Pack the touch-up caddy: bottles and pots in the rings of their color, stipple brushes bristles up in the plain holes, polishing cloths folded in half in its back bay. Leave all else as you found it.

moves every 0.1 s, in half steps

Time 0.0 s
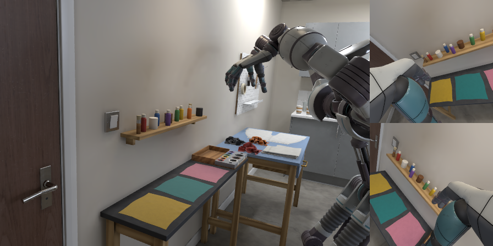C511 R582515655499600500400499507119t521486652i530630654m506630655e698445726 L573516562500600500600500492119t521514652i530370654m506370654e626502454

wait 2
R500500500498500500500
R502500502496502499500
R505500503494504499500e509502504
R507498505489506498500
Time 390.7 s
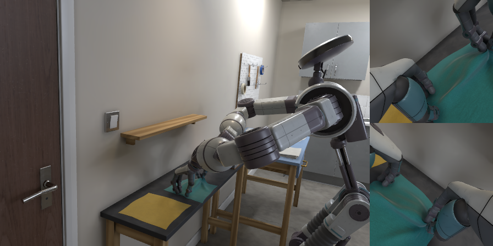C511 R532645623498600501407498537000t521549652i531565654m506564654e608559712 L508653584498600501576502435030t521467654i530416655m506417655e562558464

hold
hold
L500508500502500499500t501500500
L498508501499500498500
Lt501501500
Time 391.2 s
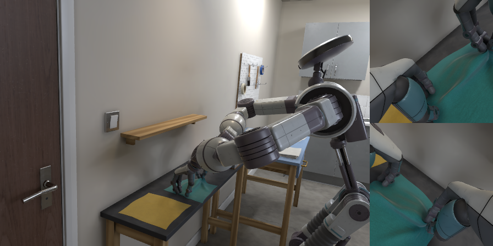C511 R532645623498600501407498537000t521549652i531565654m506564654e608559712 L508653584499600500576501435030t521467653i530416655m506417655e562558464

L500508500m499499500
Lt502500500
hold
Lt501498500i500501500m500502500
Lt501495500i500505500m500505500
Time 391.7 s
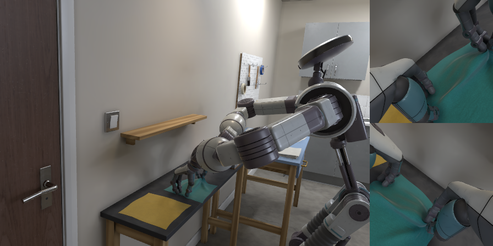C511 R532645623498600501407498537000t521549652i531565654m506564654e608559712 L508653584499600500576501435030t521468653i530417655m505417654e561558464

hold
Lt501494500i500505500m500505500
Lt501500500i500501500m500505500
Lm500505500
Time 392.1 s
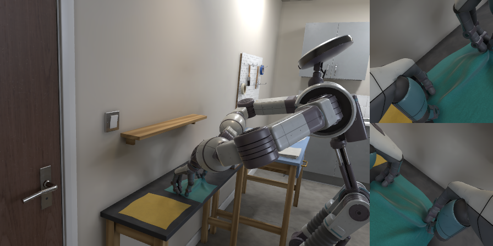C511 R532645623498600501407498537000t521549652i531565654m506564654e608559712 L508653585499600500576501435025t521466654i529418655m505423655e561558464

Lm500506500
Lm500506500
Lm500506500
Lm500506500
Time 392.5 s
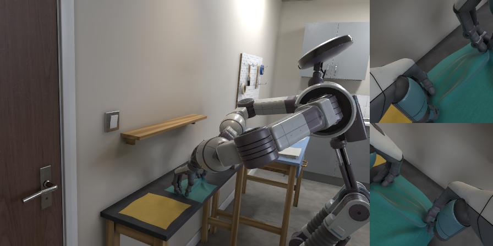C511 R532645623498600501407498537000t521549652i531565654m506564654e608559712 L508653585499600500576501435022t521467653i529418655m505430655e562558464

Lm500506500
Lm501506500
Lm501507500
Lt501488498i500509498m501505498
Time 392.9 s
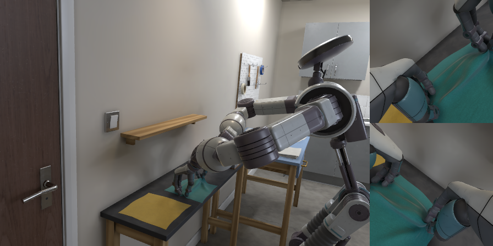C511 R532645623498600501407498537000t521549652i531565654m506564654e608559712 L508653585499600500576501435020t521467654i530419655m506435656e561558464

Lt502476493i500516495m501508495
L503510498t503468489i500521493m501510493
L499508498502500499500m500508496
Lt502481493i500509497
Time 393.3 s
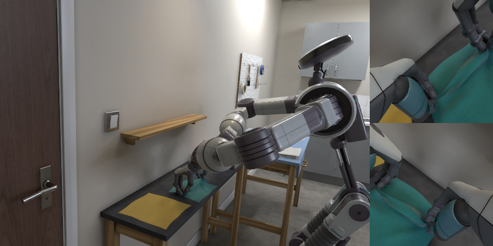C511 R532645623498600501407498537000t521549652i531565654m506564654e608559712 L508653584499600500576501435000t522452650i530433651m507440652e562558464

Li500509497m500507497
Lt502480493i499510497m501508497
L500506500t502479492
Li499510496m501509496
Lt503478492i500511496
hold
Lt503477491
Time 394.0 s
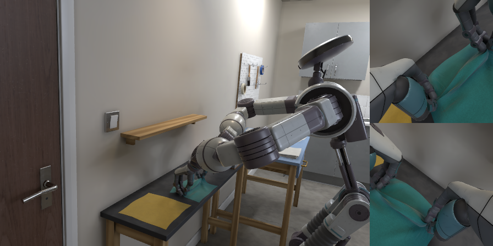C511 R532645623498600501407498537000t521549652i531565654m506564654e608559712 L508653584499600501576501435000t522452651i530435652m506441653e562558464

Li500511495
L499508498501500502500t503476491
hold
hold
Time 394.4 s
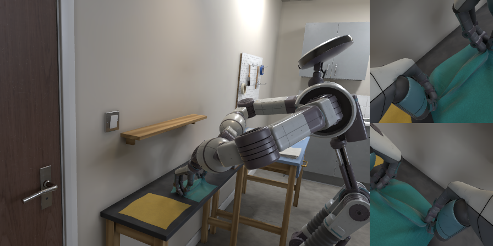C511 R532645623498600501407498537000t521549652i531565654m506564654e608559712 L508653584499600501576502435000t522452652i530435652m506440654e562558463

hold
L497504500i499511495e497494502
L497498500
R498498501501498502500 L497488500
R500496503501496502500 L500480497501498502500
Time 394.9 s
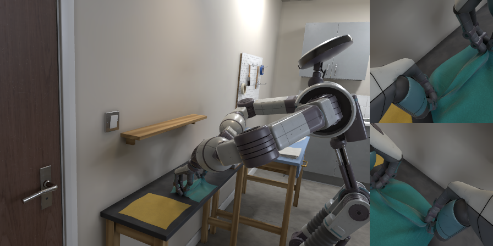C511 R532645623498600501407497537000t521549652i531565654m506564654e608559712 L508652584499600501576502435000t523451652i530438651m506441653e562556463

R500490503500496503500 L500470497t502477490
R498486504500494503500 L502466499501498502500
R496482505 L500460500502496503500
R493476505501496502500 L497458500502496503500
